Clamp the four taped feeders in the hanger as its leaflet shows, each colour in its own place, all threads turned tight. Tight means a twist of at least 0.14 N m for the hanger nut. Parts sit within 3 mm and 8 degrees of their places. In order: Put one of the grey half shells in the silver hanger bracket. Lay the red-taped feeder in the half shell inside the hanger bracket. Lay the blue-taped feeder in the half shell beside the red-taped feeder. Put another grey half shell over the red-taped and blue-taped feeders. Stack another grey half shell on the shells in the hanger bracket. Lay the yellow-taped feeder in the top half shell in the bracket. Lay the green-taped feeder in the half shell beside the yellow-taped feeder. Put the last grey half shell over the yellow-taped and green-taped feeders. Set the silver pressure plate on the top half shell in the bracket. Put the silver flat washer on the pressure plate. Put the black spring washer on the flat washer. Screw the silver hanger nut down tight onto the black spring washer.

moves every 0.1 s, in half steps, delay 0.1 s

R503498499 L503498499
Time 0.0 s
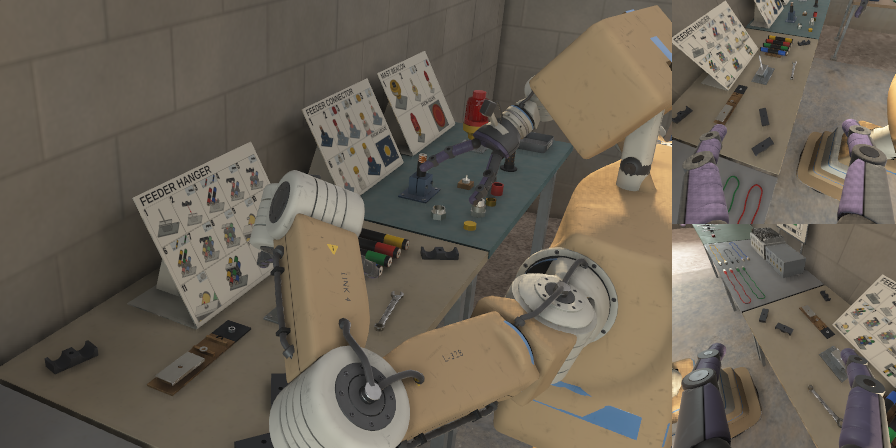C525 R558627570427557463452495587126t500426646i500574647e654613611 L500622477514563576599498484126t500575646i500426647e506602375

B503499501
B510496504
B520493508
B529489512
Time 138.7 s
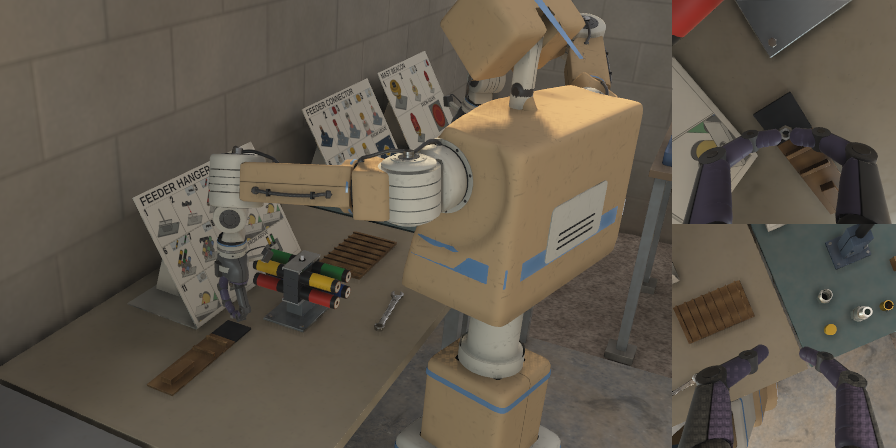C525 R580662695480594527580500560034t500474646i500525646e645584684 L458711589500600500553501415008t500514629i500490630e466617541

L555410534498492499500e514418534
L566418542498492499500e526432546
L574430548498492499500e531452551
L582444552499492497500e539460557
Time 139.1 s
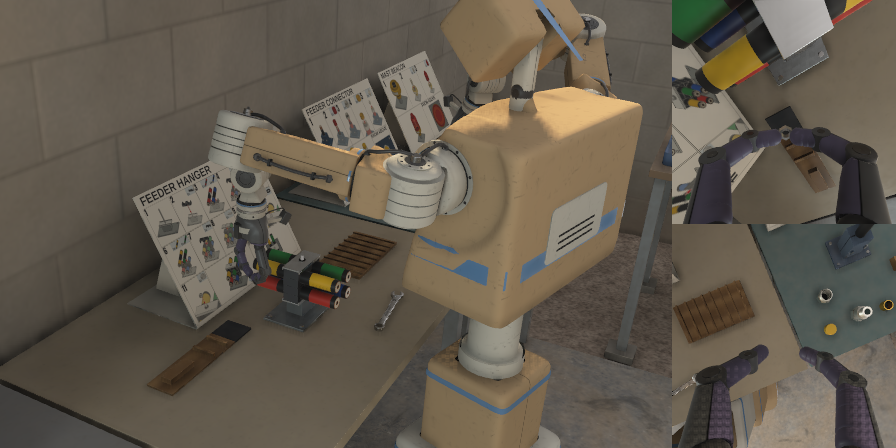C525 R580662695480594527580500560034t500474646i500525646e645584683 L468692596499600500558501418008t500514629i500490630e469601547

L584462555501494498500e545468562
L584480555500494500500e548484564
L571498546
L545518527501498498500
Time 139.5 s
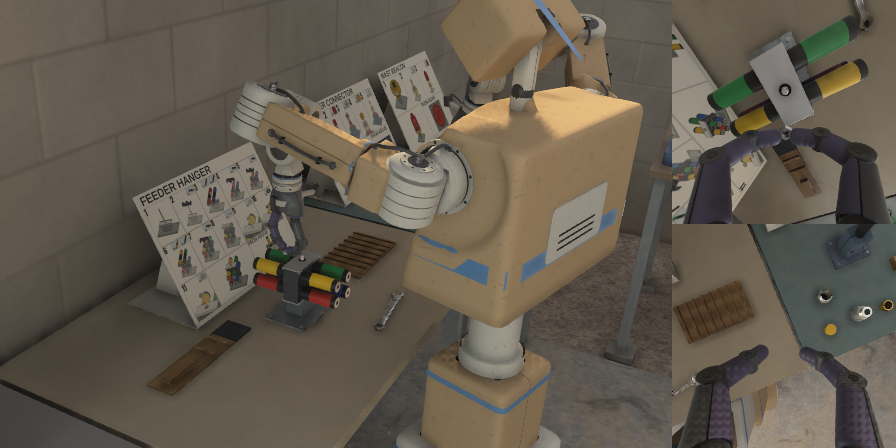C525 R580662695480594527580500560034t500474646i500525646e645584683 L485684608499600500562500421008t500514629i500490630e477594559

L521522511501498498500
L506514501
hold
hold
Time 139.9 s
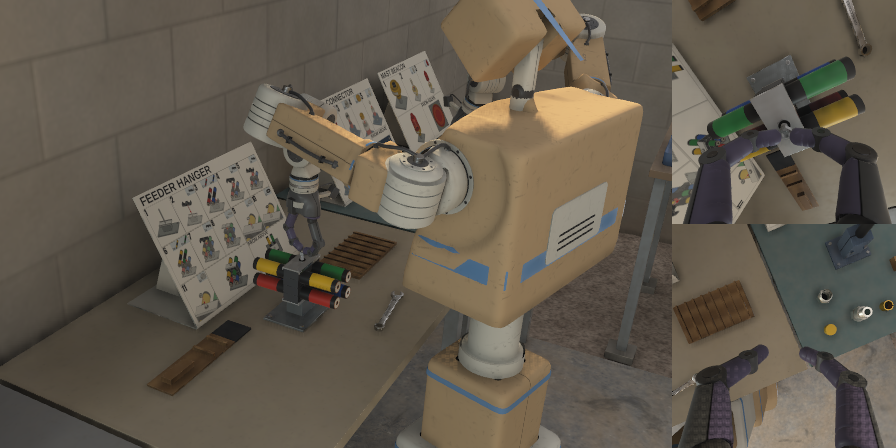C525 R580662695480594527580500560034t500474646i500525646e644584683 L491688612500600500563500422008t500514629i500490630e481597564

L502496496
hold
L497494496t500497499
L497496496501500498500
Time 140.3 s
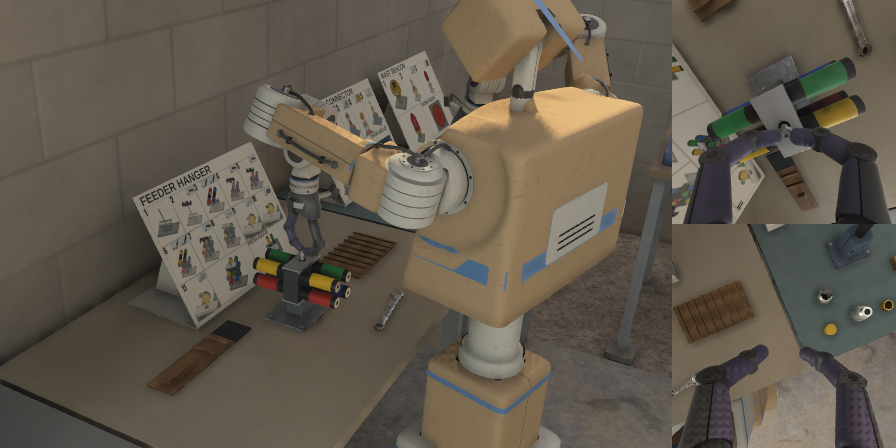C525 R580662695480594527580500560034t500474646i500525646e645584683 L492688613500600500563500422008t500514629i500490630e481597564

L497502496
L499508497
L500508496
L502504496
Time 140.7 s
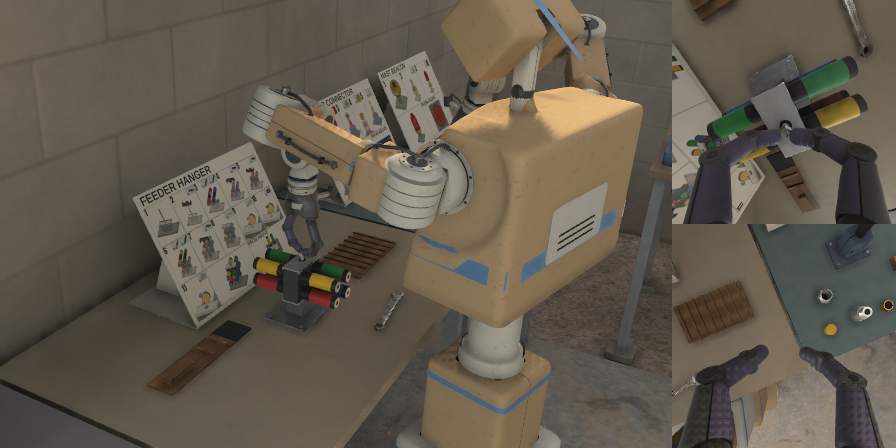C525 R580662695480594527580500560034t500474646i500525646e645584683 L491688613501600500563500422008t500514630i500490630e480598563

hold
hold
L502500496500520500500
L502500496500544500500
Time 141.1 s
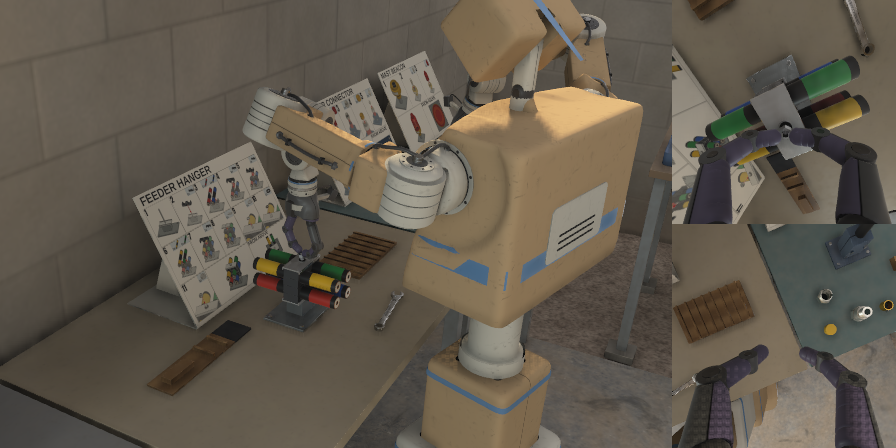C525 R580662695480594527580500560034t500474646i500525646e645584683 L491689613501600500562500421008t500514630i500490630e480598563

L501500498500576500500
L501500498500602500500e513480509
L501500498502614501500
L502500496502620501500
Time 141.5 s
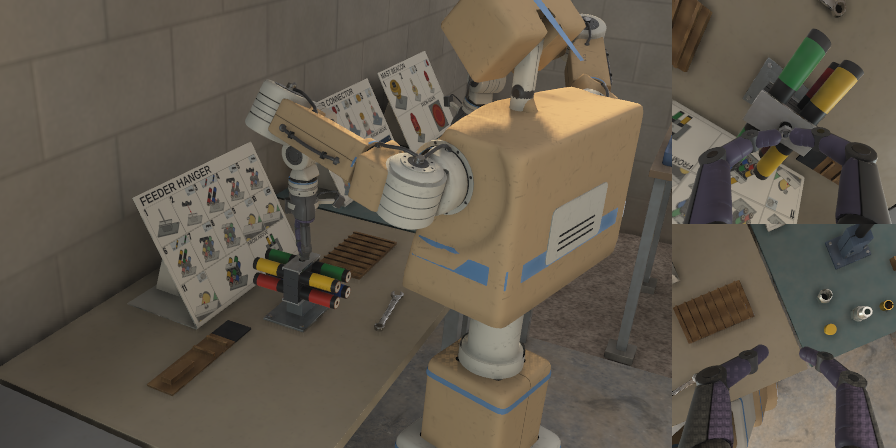C525 R580662695480594527580500560034t500474646i500525646e645584683 L491689613501600500508500400008t500514630i500490630e482596564

L501500498500620500500
L503500499500622500500e521476512
L504500497500620500500
L502500496500618500500e513488509
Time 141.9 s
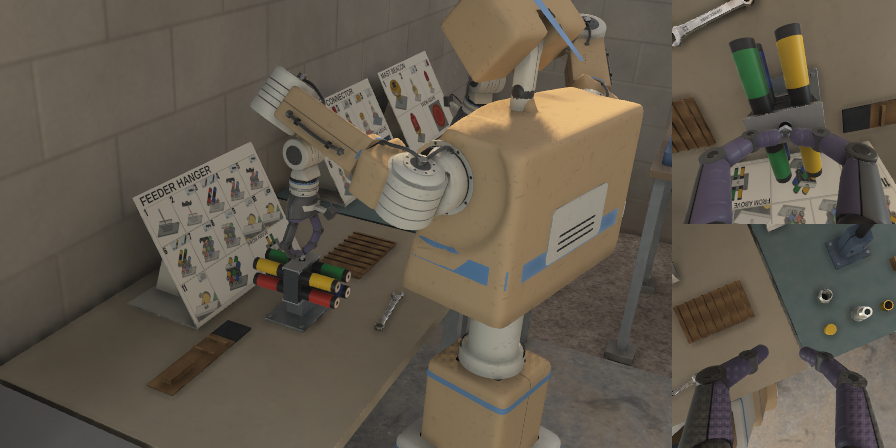C525 R580662695480594527580500560034t500474646i500525646e645584683 L491689613500600499430500429008t500514629i500490630e484591565

L502500496500620500500e504500504
L502500496502622501500e501504503
L502500496502618501500e501504503
L502500496500620500500e499506502
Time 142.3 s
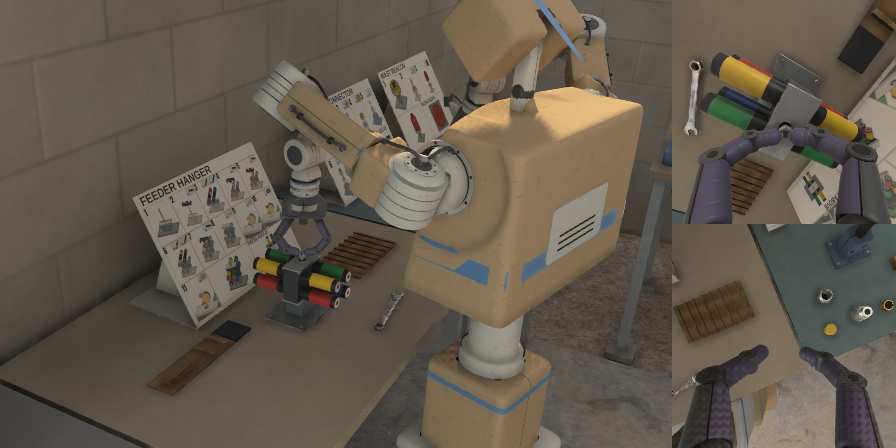C525 R580662695480594527580500560034t500474646i500525646e645584683 L492689612499600500400499506008t500514629i500490630e485589566

L502500496500620500500e499506502
L502500496500618500500
L502500496500620500500e503502504
L502500496500622500500e501504503
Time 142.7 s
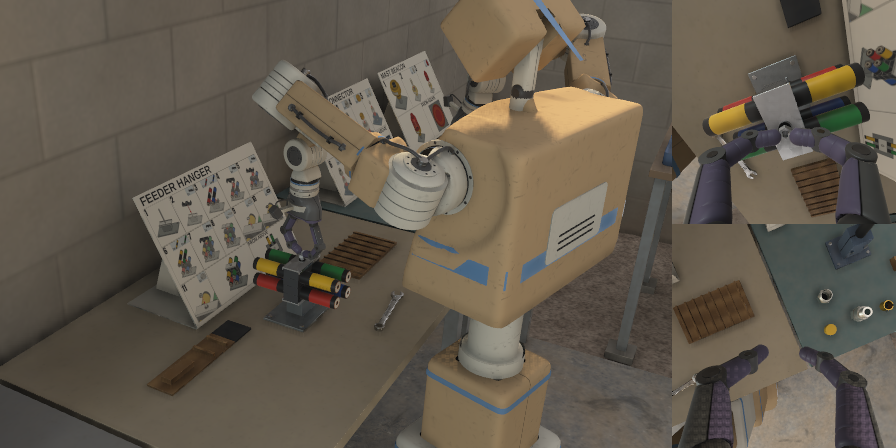C525 R580662695480594527580500560034t500474646i500525646e645584683 L491689612499600500438499579008t500514629i500489630e485588565

L502500496500620500500e499506502
L502500496500620500500e499506502
L502500496500620500500e497508501
L502500496500620500500e498504499
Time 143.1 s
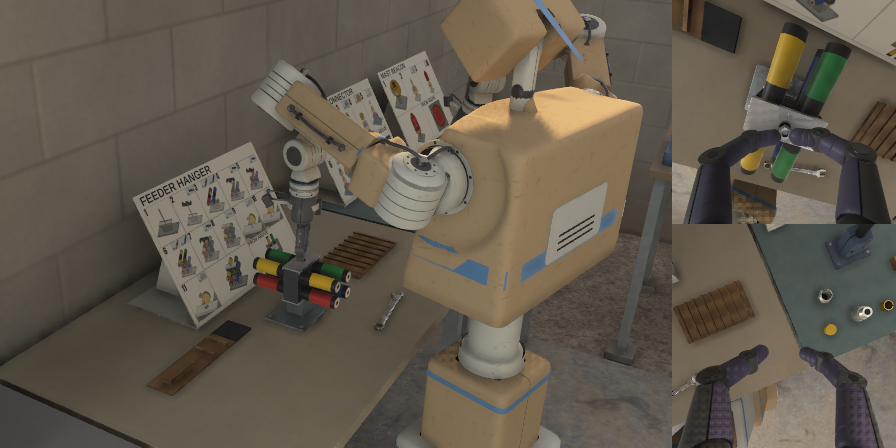C525 R580662695480594527580500560034t500474646i500525646e645584683 L491689612499600500519500598008t500513629i500489630e485589565

L502500496500620500500e499506502
L501500498500620500500
L501500498501622498500e501502503
L501500498500620500500e497508501
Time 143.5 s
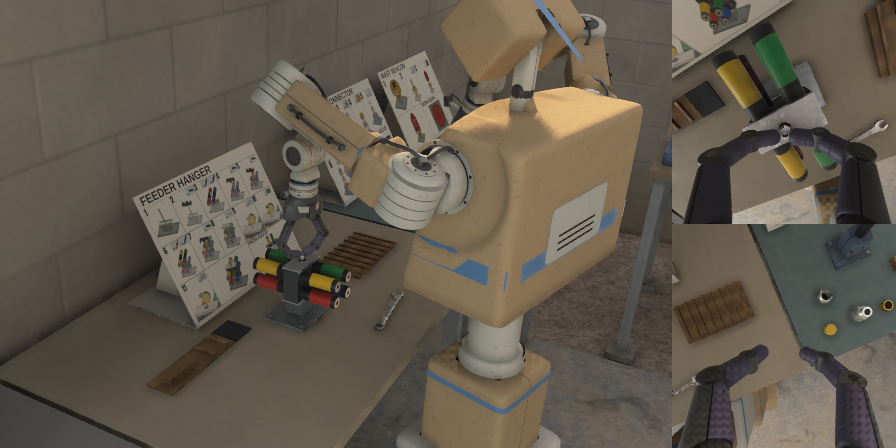C525 R580662695480594527580500560034t500474646i500525646e645584683 L491689612500600501587500550008t500513629i500489630e485588565

L501500498500618500500
L501500498500614500500
L501500498500574500500
hold
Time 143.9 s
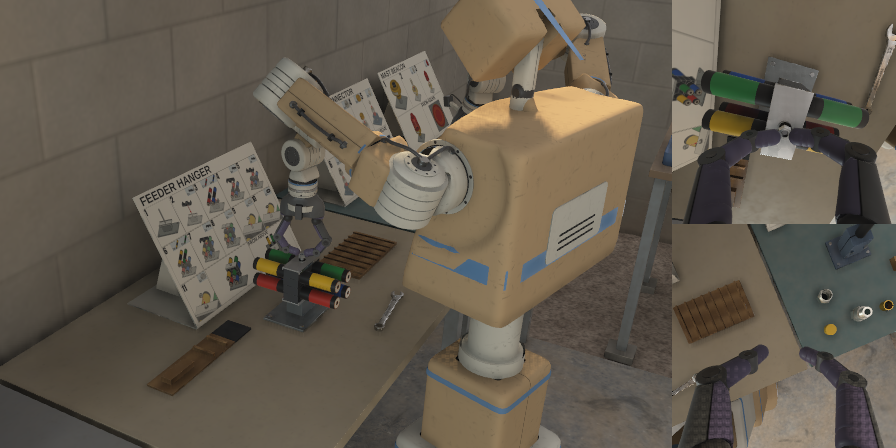C525 R580662695480594527580500560034t500474646i500525646e645584683 L491689612500600501596500473008t500513629i500489630e486587565

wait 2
Li500503499
Lt500499500i500501500
Lt500502500i500498500
Lt500505500i500495500
hold
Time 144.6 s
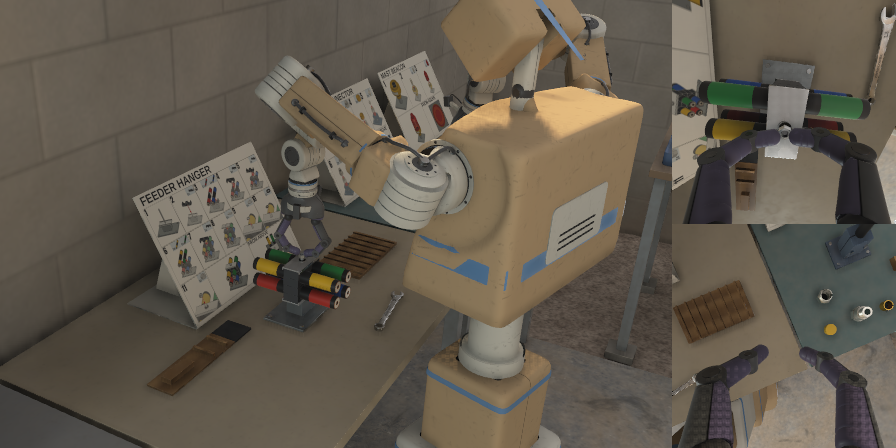C525 R580662695480594527580500560034t500474646i500525646e645584683 L491689612500600500595500468009t500514629i500488630e486587566

Li500496500
L500496496i500497500
hold
L500498496500474500500t500500501i500499501
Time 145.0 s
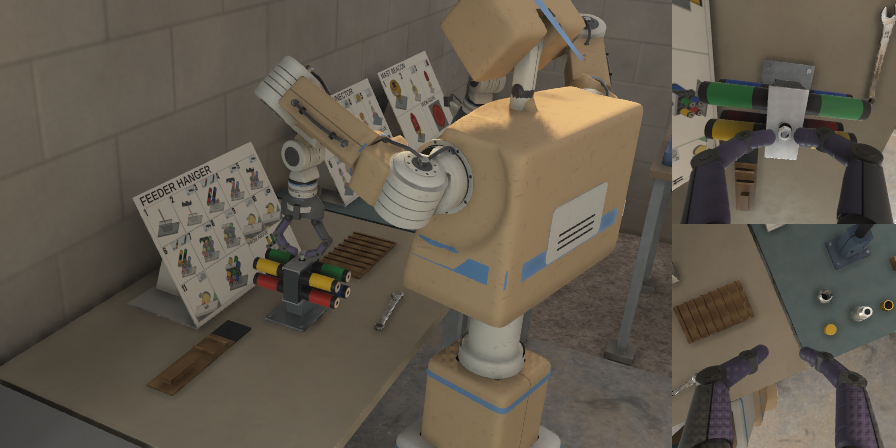C525 R580662695480594527580500560034t500474646i500525646e645584683 L491690612500600500595500468018t500518629i500483630e486587566

L502500496500428500500i500499501
L502500496500392500500
L502498496500382500500
L500500496500378500500
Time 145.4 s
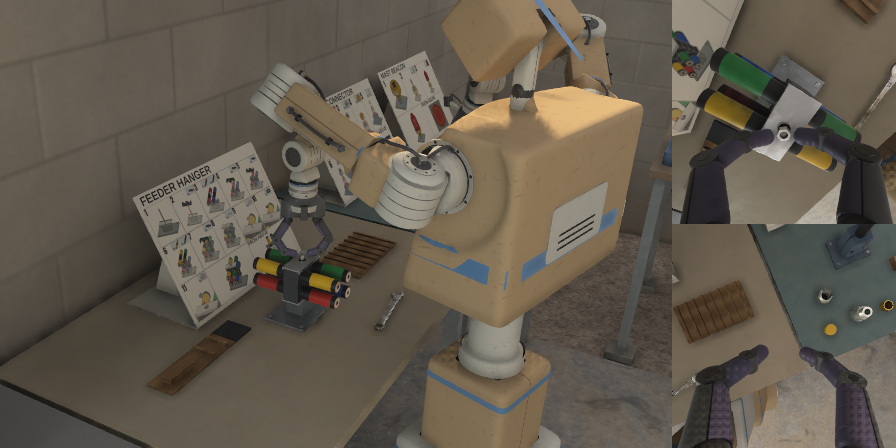C525 R580662695480594527580500560034t500474646i500525646e645584683 L491690612500600500598500522019t500518630i500482631e484590565

L501500494500380500500
L502500496500380500500
L502498496500378500500
L502498496500378500500
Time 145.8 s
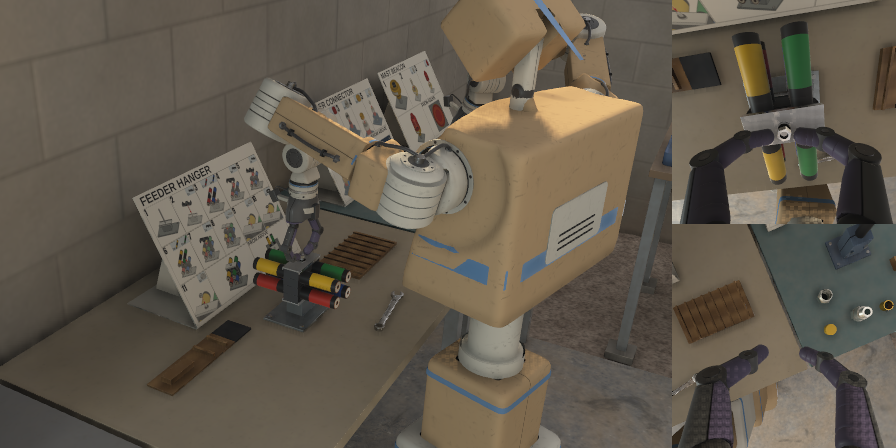C525 R580662695480594527580500560034t500474646i500525646e645584683 L491690612500600500546500589019t500518630i500482631e482595564

L502498496500378500500
L501498498500378500500e501508503
L502498496500380500500e504498504
L502496496500382500500e504498504
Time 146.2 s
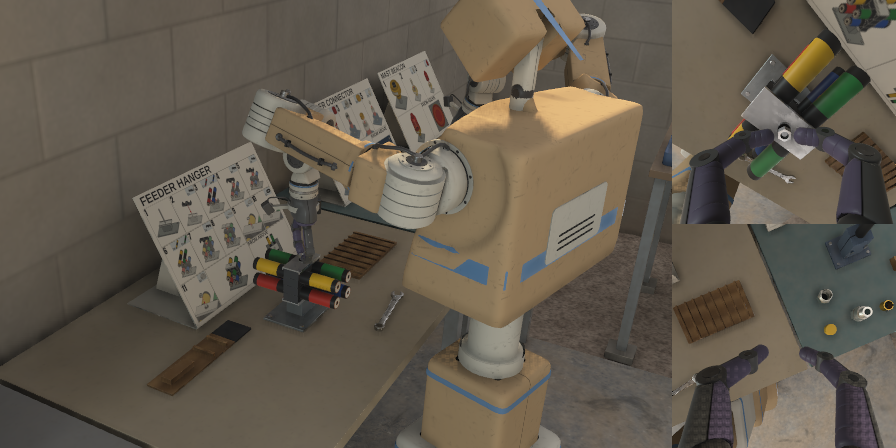C525 R580662695480594527580500560034t500474646i500525646e645584683 L491690612500600500461500592019t500518630i500482631e480599563

L502498496500380500500e503502504
L499498497500378500500e503504504
L499498497500378500500e503502504
L501498498501378498500e504498504
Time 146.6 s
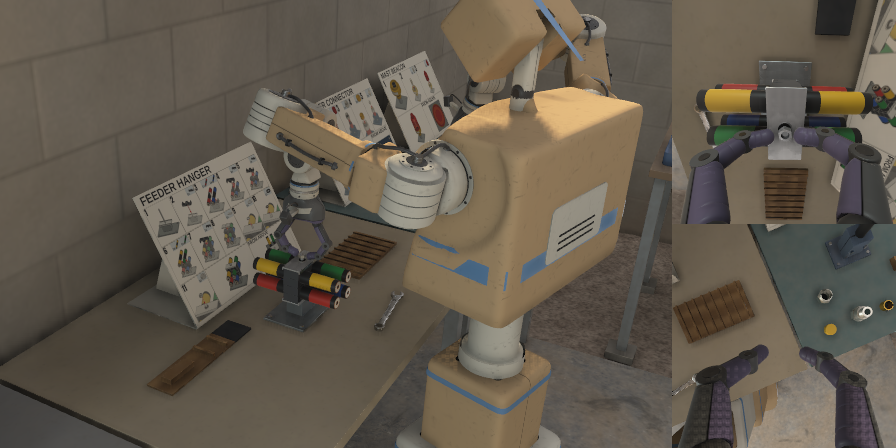C525 R580662695480594527580500560034t500474646i500525646e645584683 L491690612500600500405500531019t500518630i500482631e480599564

L502498496501376498500
L502498496500376500500e503502504
L500498496500378500500
L499496497500378500500e504498504
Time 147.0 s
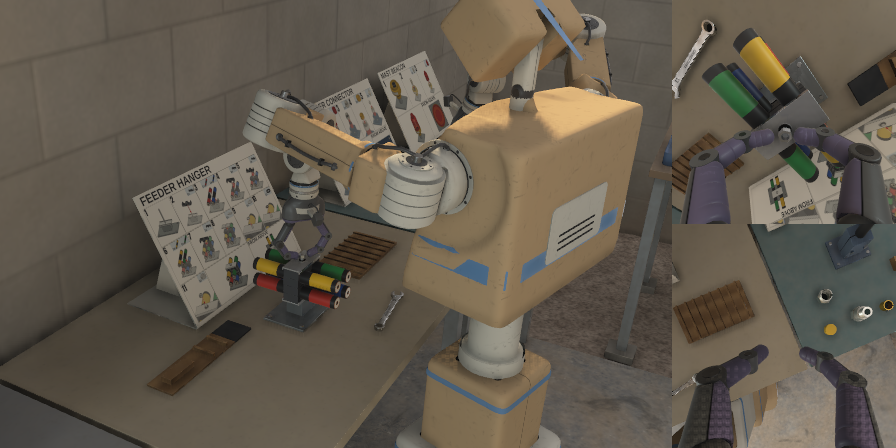C525 R580662695480594527580500560034t500474646i500525646e645584683 L491690612500600500415500447019t500518630i500482631e480600564

L499498497500376500500e504498504
L499496497500380500500e504498504
L500498496500378500500e503502504
L500498496500406500500
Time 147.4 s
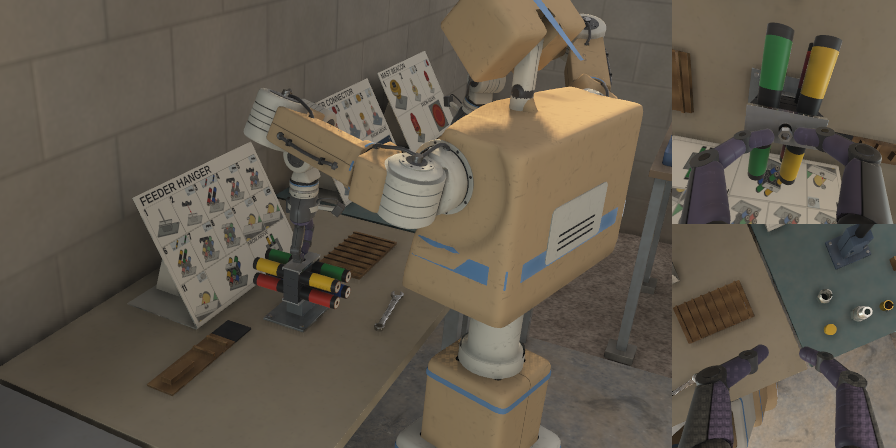C525 R580662695480594527580500560034t500474646i500525646e645584683 L491690612500600500488500401019t500518630i500482631e481599564

L500498496502452501500
Le502498501
hold
hold
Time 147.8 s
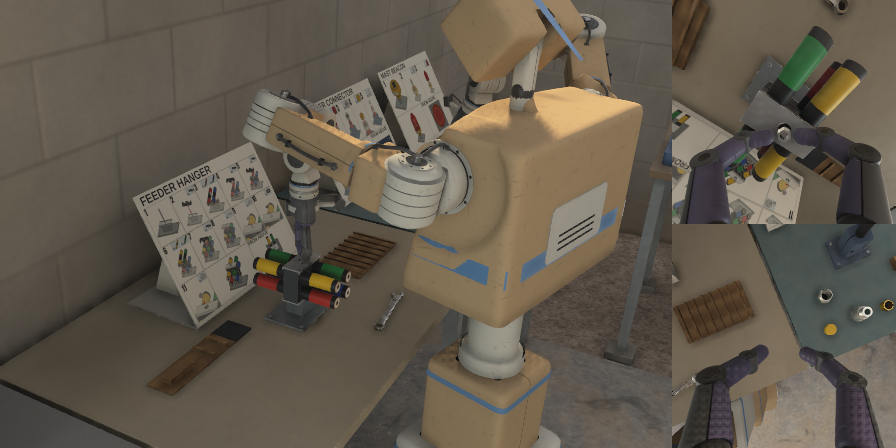C525 R580662695480594527580500560034t500474646i500525646e645584683 L491690612499600500520500402019t500518630i500482631e480599564

hold
Lt500495500i500505500
hold
Lt500495500i500505500
Lt500501500i500505500
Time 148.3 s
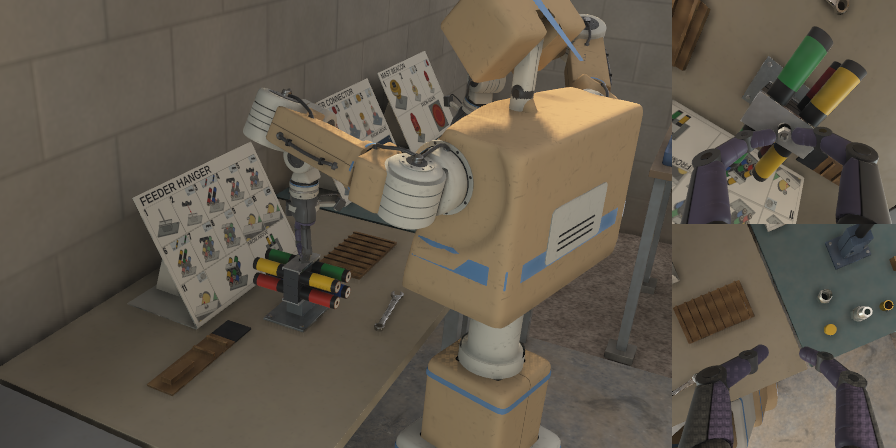C525 R580662695480594527580500560034t500474646i500525646e645584683 L491690612499600500519500402013t500515630i500485631e481599564

Li500501500
Lt500498498i500505497
Lt500494496i500510494
Lt500491494i500514491
L502498496501526498500t500493496i500512493
L502498496500572500500t500492496i500513492
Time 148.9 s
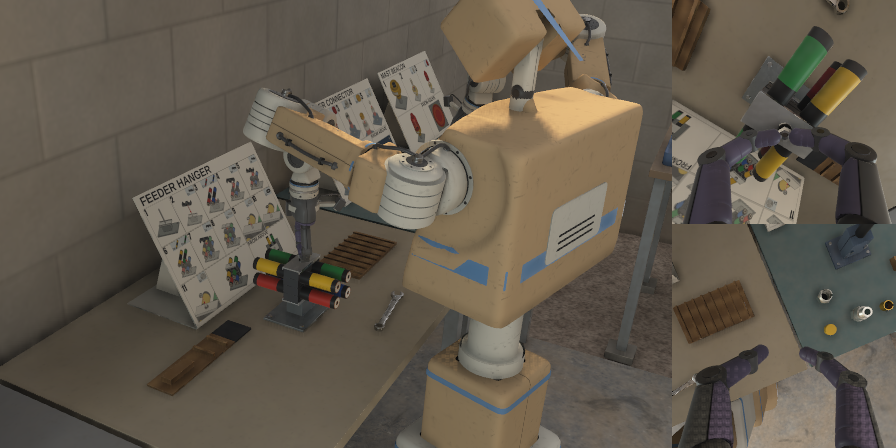C525 R580662695480594527580500560034t500474646i500525646e645584683 L491690612499600500519500402008t500513629i500489630e481599564

L502496496500608500500
L502496496500620500500e515474510
L502498496500620500500
L502498496500622500500
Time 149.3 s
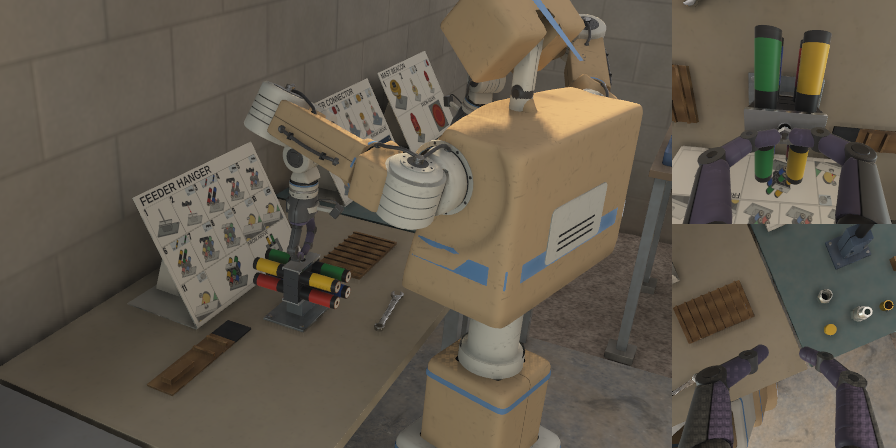C525 R580662695480594527580500560034t500474646i500525646e645584683 L491690612500600500456500410008t500513629i500489630e482596564

L502498496500624500500
L502498496500622500500
L502498496502620501500
L502498496502620501500e507492504
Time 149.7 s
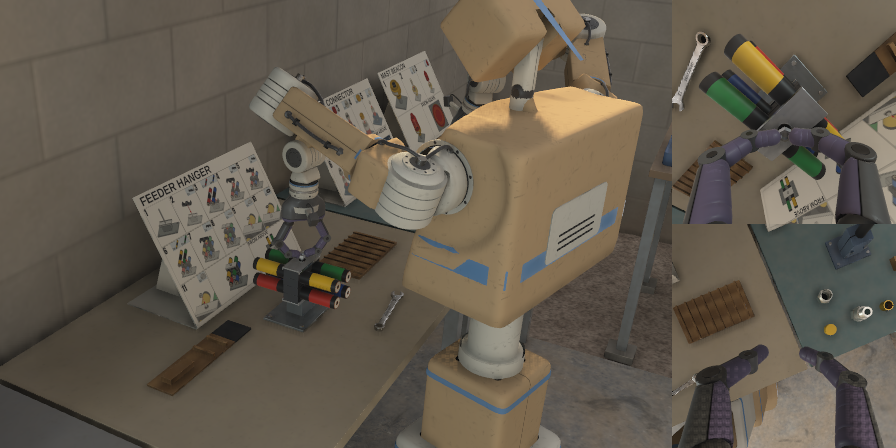C525 R580662695480594527580500560034t500474646i500525646e645584683 L491690612500600500403500478008t500513629i500489630e484591565

L501498498500622500500e503502504
L501498498500620500500e504506506
L501498498500622500500e501506503
L501498498502624501500e501504503
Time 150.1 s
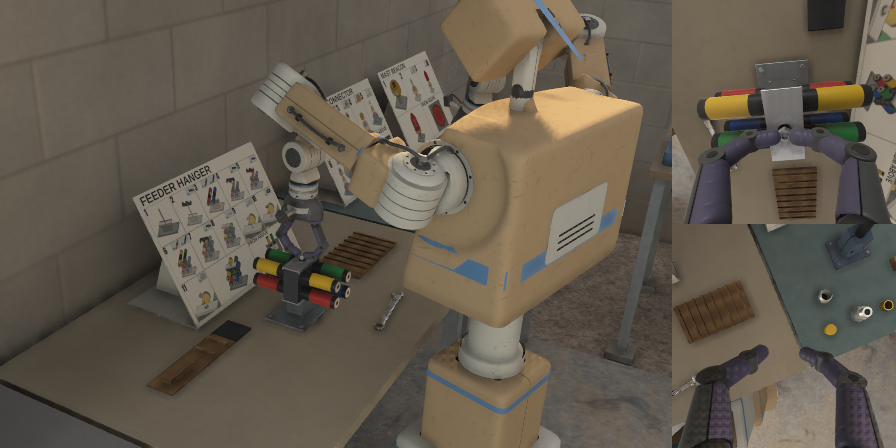C525 R580662695480594527580500560034t500474646i500525646e645584683 L491690612500600500420500560008t500513629i500489630e485590565

L501498498502620501500e501502503
L501498498502620501500e501504503
L503498499500624500500e501506503
L503498499500624500500
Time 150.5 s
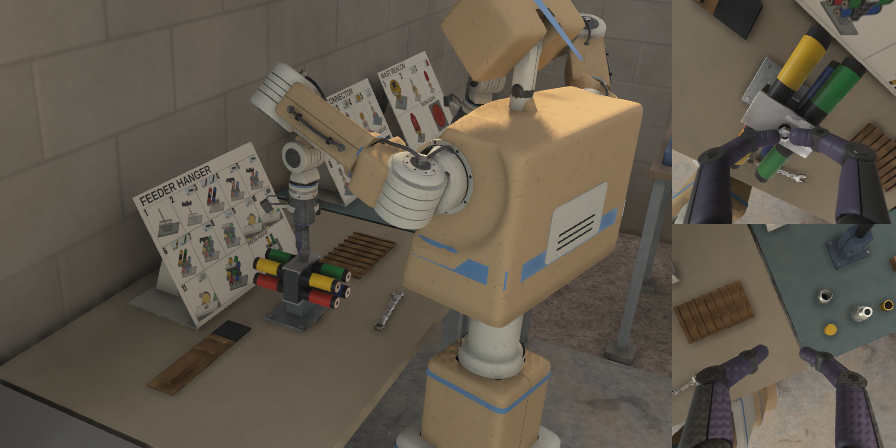C525 R580662695480594527580500560034t500474646i500525646e645584683 L491690612500600500494500600008t500513629i500489630e485589565

L503498499500622500500e503502504
L504498497502624501500e497508501
L502498496500624500500e496506498
L502498496500624500500e503502504
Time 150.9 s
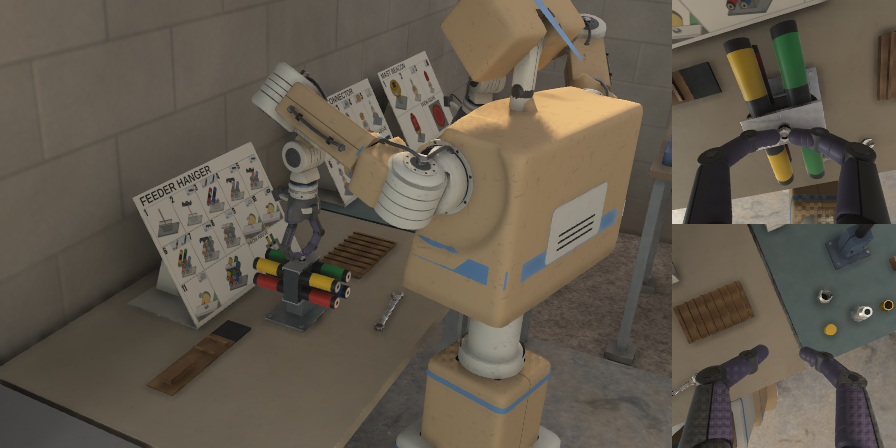C525 R580662695480594527580500560034t500474646i500525646e645584683 L491690612500600500573500568008t500513629i500488630e485590565

L502498496500620500500
L502498496500622500500
L502498496500594500500
L502498496500548500500
